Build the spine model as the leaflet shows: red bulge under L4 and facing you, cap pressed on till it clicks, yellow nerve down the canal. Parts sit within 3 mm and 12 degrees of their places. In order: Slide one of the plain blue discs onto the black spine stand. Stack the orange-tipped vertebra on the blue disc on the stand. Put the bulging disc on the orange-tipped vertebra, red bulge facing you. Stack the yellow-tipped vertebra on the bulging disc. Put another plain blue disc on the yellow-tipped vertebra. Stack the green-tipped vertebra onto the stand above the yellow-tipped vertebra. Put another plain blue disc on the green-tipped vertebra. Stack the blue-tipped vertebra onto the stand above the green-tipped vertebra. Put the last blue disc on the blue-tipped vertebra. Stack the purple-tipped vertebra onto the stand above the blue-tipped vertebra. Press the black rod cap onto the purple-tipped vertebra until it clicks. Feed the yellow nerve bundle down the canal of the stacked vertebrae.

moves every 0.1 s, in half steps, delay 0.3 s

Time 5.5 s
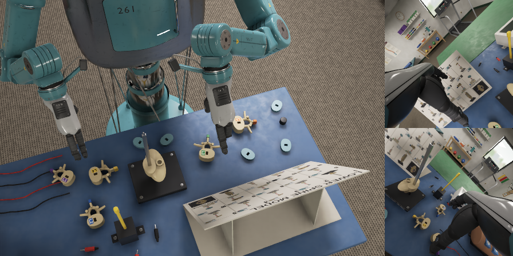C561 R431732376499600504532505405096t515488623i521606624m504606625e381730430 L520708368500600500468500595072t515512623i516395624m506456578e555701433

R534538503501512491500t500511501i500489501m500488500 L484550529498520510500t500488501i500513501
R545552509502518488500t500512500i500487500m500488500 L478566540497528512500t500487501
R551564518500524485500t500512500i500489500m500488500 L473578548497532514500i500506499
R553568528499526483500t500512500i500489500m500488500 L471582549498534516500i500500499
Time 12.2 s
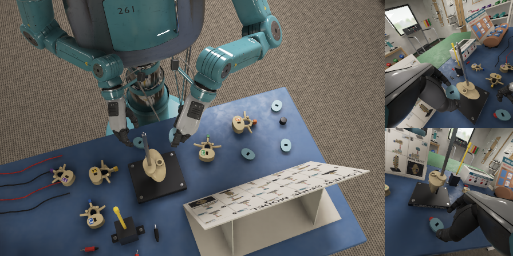C561 R461772397534594493482500402033t515514624i515580625m506544574e390735468 L495732376465594503509500600026t515482625i515426626m506455563e556720452

L471416458499464498500e482418427
L458420478499468498500e479416435
L454438500500478500500e486424452
L463464516e497448471
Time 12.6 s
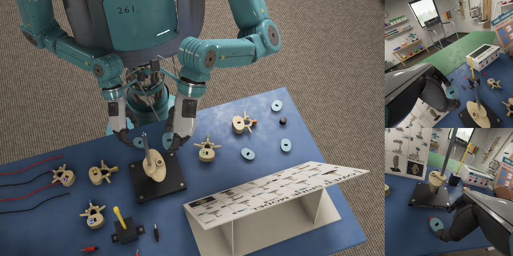C561 R461772397534594493482499402033t515514624i515580625m506544574e390735468 L491713364466594494481500598026t515482625i515426626m506455563e550707436

L478484516e503472488
L492496508e503490497
hold
hold
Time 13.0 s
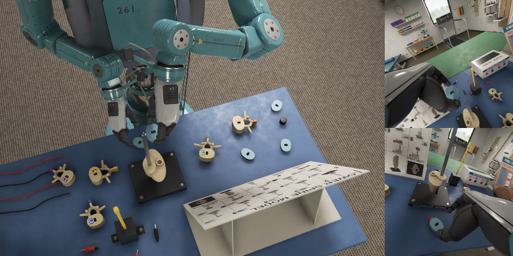C561 R461772398534594493482500402033t515514624i515580625m506544574e390735468 L483702364468594489469500595026t515482625i515426626m506455563e547692425

hold
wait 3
L489506505e503492497
L479512511497500499500e502486495
L475516513497502499500e497494497
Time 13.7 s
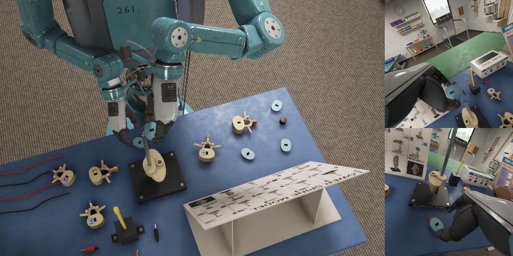C561 R461772397534594493482500402033t515514624i515580625m506544574e390735468 L482702364468594490469500595026t515482625i515426626m506455563e548691425

L476520510e491504499
L483522507
L493520503
L499518503
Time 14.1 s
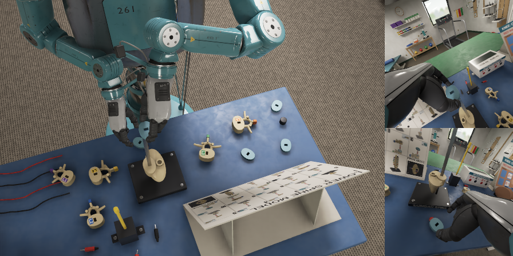C561 R461771397534594493482500402033t515514624i515580625m506544574e390735468 L478705366468594489470501595026t515482625i515426626m506455563e548689424

L500518500
L500516500
L500514500499500498500
L500510500
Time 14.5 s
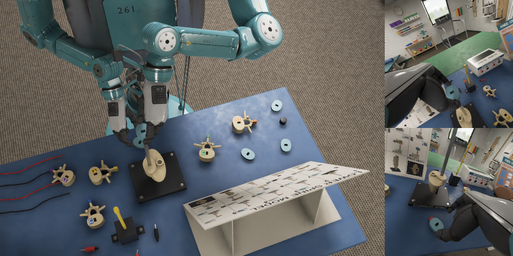C561 R461772397534594493482500402033t515514624i515580625m506544574e390734468 L477709367468594489470501595026t515482625i515426626m506455563e547691425

hold
hold
hold
Lt499486497i502514497m500499499
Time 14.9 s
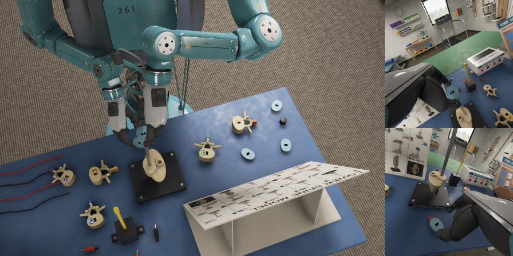C561 R461772397534594493482500402033t515514624i515580625m506544574e390734468 L477712367469594489470501595026t515482625i515426626m506455563e547693425

hold
hold
L500516500
L500534500
L502552499t502486498
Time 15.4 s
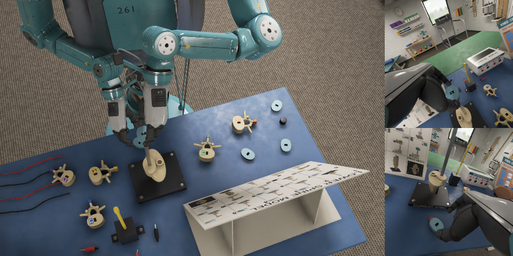C561 R461772397534594493482500402033t515514624i515580625m506544574e390734468 L477712367469594489470501595027t514482624i515426625m506455562e547693425

L502566499
L500572500
L500572500e504530520
L500574500e503526518
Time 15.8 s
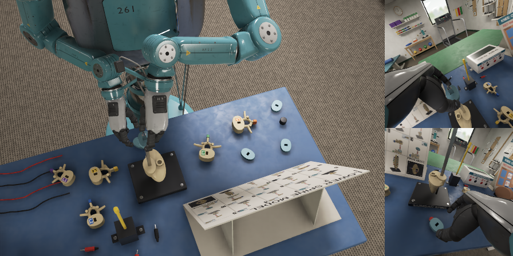C561 R461772397534594493482500402033t515514624i515580625m506544574e390734468 L477720367469594489470501595027t514483624i515426625m506454562e547697427

L501574502
L500572500
L500572500
L500566500
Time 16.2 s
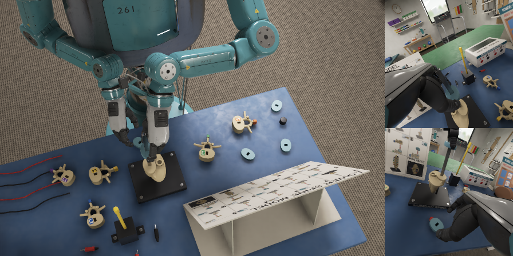C561 R461772398534594493482500402033t515514624i515580625m506544574e390735468 L477736367469594489470501595027t514483624i515426625m506454562e548703431

L501558502
L500540500e499510507
L500526500
L500512500
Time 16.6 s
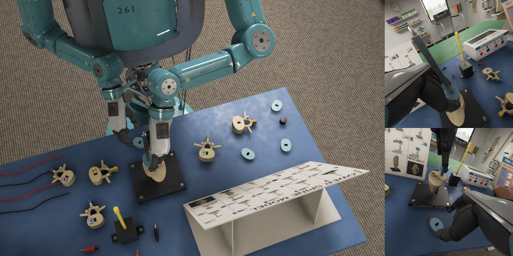C561 R461772397534594493482500402033t515514624i515580625m506544574e390735468 L477751367469594489470501595027t514483624i515426625m506454562e546710436

hold
hold
Lt502489498i501509498
Lt500496500i500503500
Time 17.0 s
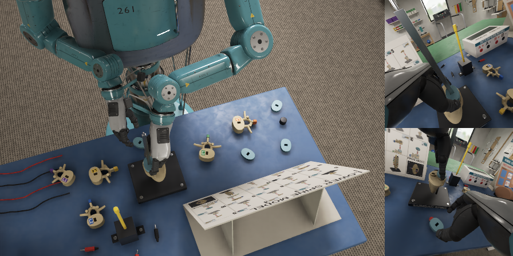C561 R461772397534594493482500402033t515514624i515580625m506544574e390735468 L477756367469594489470501595027t514483624i515426625m506454562e546712437

Lt500501500i500499500
Lt499502500
Lt500502500i500499500
Lt500502500i500498500
Lt500504500i500495500m500501502
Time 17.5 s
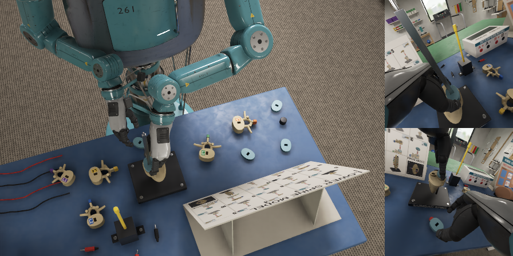C561 R461772397534594493482500402033t515514624i515580625m506544574e390735468 L477756367469594489470501595029t515484624i515424625m506454562e546712437

Lt500503500m500502506
Lt501501500m500502507
Lm500501507
L502498499t501502500i500497500m500500506
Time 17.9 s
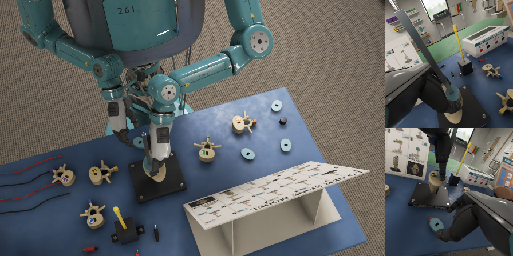C561 R461772397534594493482500402033t515514624i515580625m506544574e390735468 L477756367469594489470501595034t514487624i515421625m506455564e546712437

L504488500t500504500i500495500
L508474503t500504500
L513458505m500500501
L518448506
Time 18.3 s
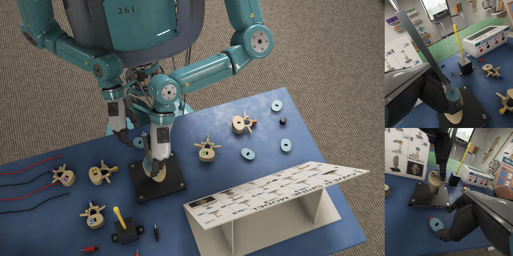C561 R461772397534594493482500402033t515514624i515580625m506544574e390735468 L477755367469594489470501595036t515489624i515418625m506457573e546711437

L518454506
L512466503
L507482501
L503494501
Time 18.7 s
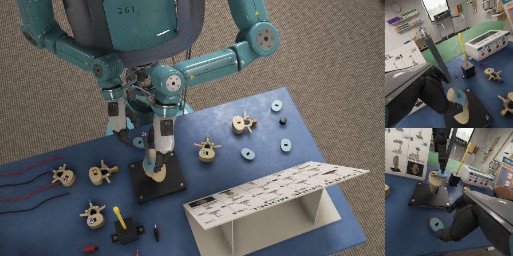C561 R461772397534594493482500402033t515514624i515580625m506544574e390735468 L480746368468594488470502595041t515492624i515415625m506457574e549709436

hold
hold
hold
hold
Lt500501500i500499500m500500501
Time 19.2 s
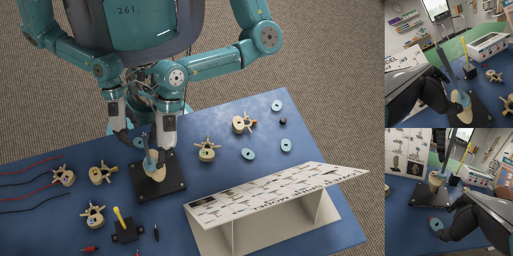C561 R461772397534594493482500402033t515514624i515580625m506544574e390735468 L481743369469594489470501595041t515492624i515415625m506457574e551708436

Lt500505501i502493501m500499512
Lt500512501i505486501m499490532
Lt500516499i506486500m499461546
Lt500514498i507488498m501441536
Lm501456517
Lm501475502
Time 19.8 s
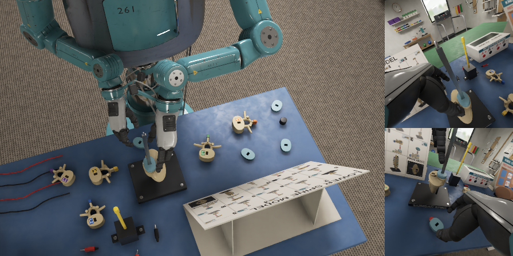C561 R461772397534594493482500402033t515514624i515580625m506544574e390735468 L481743369469594489470501595058t515501626i518403626m505452599e551708436

Lm501489499
hold
Lt500493502i500503501m500502500
L509504507t500488501i500508501m500510500e513496505
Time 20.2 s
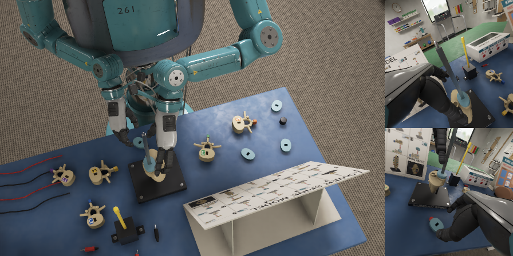C561 R461772397534594493482500402033t515514624i515580625m506544574e390735468 L481743369469594489470501595096t515512623i524395625m506399626e551708436

L524510516500502500500t500485501i500512500m500512500
L543518530t500489500m500512500
L561528542501502502500t500497500i500504498m500505500
L573532550501502502500t500498500m500504500
